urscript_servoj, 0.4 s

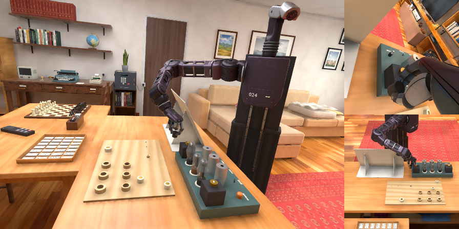R joints 64 86 -86 105 122 -63 -91, 343 -324 937, 1 1 -100, -8 100 1, 17, tips 12 24 104, 19 55 105, 5 53 105, -8 36 47, -18 35 43. Torso joints 723. Base. Camera 1074 27 1259, -85 -44 -28, -48 88 8
servoj([1.1135, 1.5039, -1.5012, 1.8366, 2.1343, -1.1029, -1.5907])
rq_move(202)
set_thumb([0.012, 0.024, 0.104])
set_index([0.019, 0.055, 0.105])
set_middle([0.005, 0.053, 0.105])
set_ring([-0.008, 0.036, 0.047])
set_little([-0.018, 0.035, 0.043])
set_torso([0.723])
set_base([0.000, 0.000, 0.0000])

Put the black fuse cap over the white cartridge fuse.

servoj([1.2147, 1.4247, -1.5620, 1.9189, 2.0733, -1.2455, -1.6628])
rq_move(248)
set_thumb([0.013, 0.037, 0.100])
set_index([0.019, 0.048, 0.103])
set_middle([0.005, 0.045, 0.102])
set_ring([-0.008, 0.035, 0.048])
set_base([0.000, 0.000, -0.0003])
